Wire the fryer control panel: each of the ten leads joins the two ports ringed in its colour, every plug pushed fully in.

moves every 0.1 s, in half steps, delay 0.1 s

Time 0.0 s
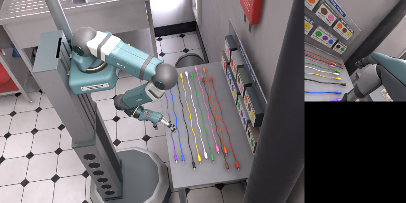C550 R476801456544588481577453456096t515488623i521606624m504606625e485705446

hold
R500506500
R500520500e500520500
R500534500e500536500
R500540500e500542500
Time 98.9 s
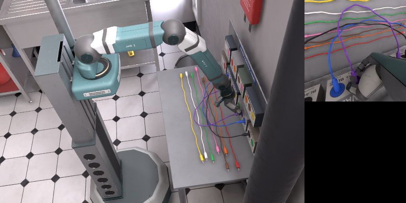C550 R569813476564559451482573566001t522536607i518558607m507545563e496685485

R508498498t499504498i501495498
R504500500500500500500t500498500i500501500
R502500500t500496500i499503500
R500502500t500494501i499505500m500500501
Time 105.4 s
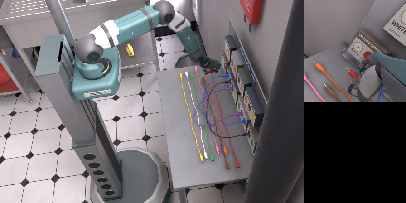C550 R542818558487598515597509521001t517535606i518557607m507544563e487688523

R490420480516546524500
R490422478514546524500
R490424478512546524500
R492426478512546522500
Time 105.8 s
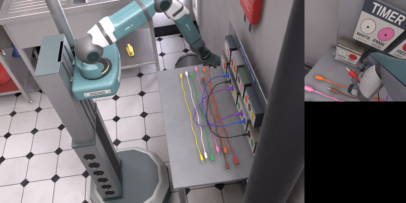C550 R539799554478591534595528485001t517535606i518557607m507544563e484667518

R494428476512548522500
R496432476510548522500
R496434476508548522500
R498438474508548520500
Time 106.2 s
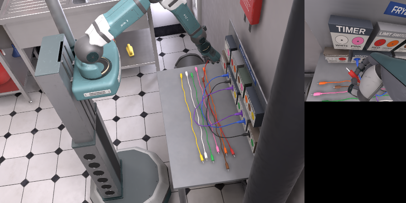C550 R538785550479585548581543459001t517535606i518557607m507544563e481657515

R500444472508548518500
R506452470506550518500
R510462466506550518500
R518476462504550516500
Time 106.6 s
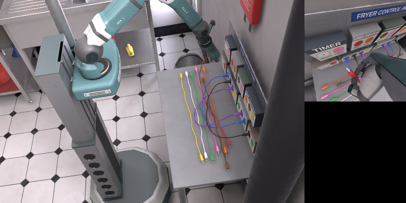C550 R540773543490579560550556434001t517535606i518557607m507544563e476646509

R522490458504550516500
R528506456502550514500
R532520460502546514500
R528536470502532510500
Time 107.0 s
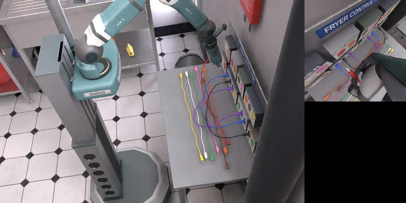C550 R546773534505577563516562423001t517535606i518557607m507544563e480649506

R522546484500518504500
R514532494
R504510498500502500500
hold
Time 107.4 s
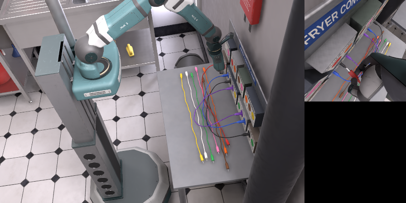C550 R549780532508577563509562422001t517535606i518557607m507544563e483654505

hold
hold
hold
R504500500
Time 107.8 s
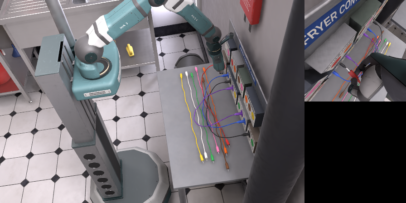C550 R549780532508577563508562422001t517535606i518557607m507544563e483654505

R508498500500496500500
R510498500500494498500
R512500500500494498500
R512500500500494500500
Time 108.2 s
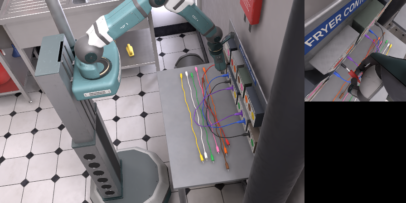C550 R551780532507577563512562422001t517535606i518557607m507544563e484656505

R512498500500494500500
R512498502500494500500
R512500500500494500500
R512500500500492498500
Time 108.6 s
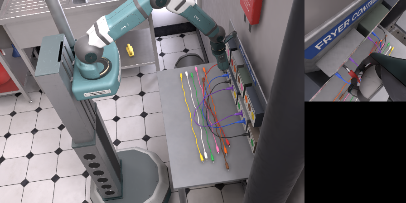C550 R553779532504578563515562423001t517535606i518557607m507544563e485657505

R512498500500494498500
R512498500500494500500
R512500500
R510500500
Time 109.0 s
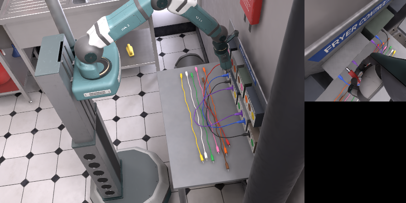C550 R556779532502578562519561423001t517535606i518557607m507544563e486659505

R506500500
hold
hold
R502498500
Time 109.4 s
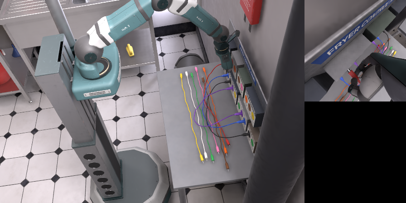C550 R557779532502578562519561423001t517535606i518557607m507544563e486659505

R504498500
R504498498502504494500
R506498498506512486500
R506498500508514484500
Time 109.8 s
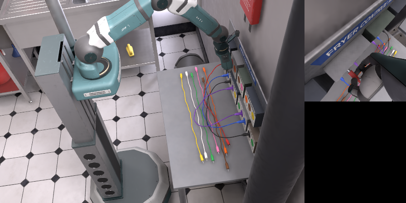C550 R557779532506577563519561423001t517535606i518558607m507544563e486659505

R504498502504508490500
R502498502502502496500
R502500500
hold
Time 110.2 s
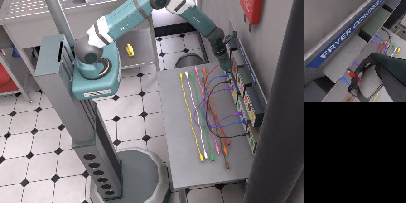C550 R558779532514575565519562424001t517535606i518558608m507544563e485657504

R506498500t503513493i503487492m500501501
R510496502t504521487i505480486
R514496502t505525482i506476481
R514498502t504524483m500500499
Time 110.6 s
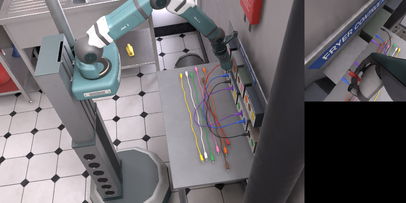C550 R559779532513575565518562424000t518537605i518557607m507545564e485657504

R516496504i506476481
R518494504t504524484
R522494504i506475481
R522496504
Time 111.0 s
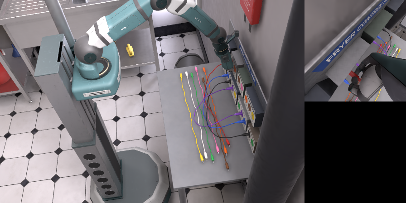C550 R560779533513575565518562424000t517537605i518558608m507545563e486659505

R520494504
hold
hold
R514496504t504521486i505478485
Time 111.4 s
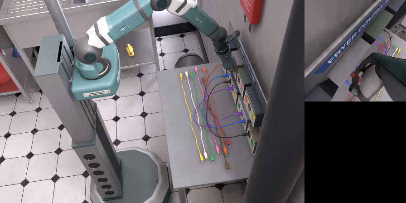C550 R560779533513575565518562424000t516537605i518558608m507545563e486659504

R510498502t502509495i502489495
R506498502t500499500i500500501
R502500502500498500500t500497500i500502500
Rt500496500i500504499
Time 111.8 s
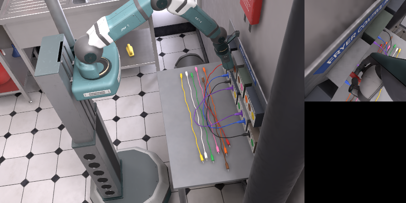C550 R561778533514575565518562424002t516535605i518560609m507545563e486658504

R498498498t501494501i500505498m500499504
R482482482500502500500i499505499m500499507
R466466462t501498501i499502500m500499507
R464456440498498498500t501500500m500500506
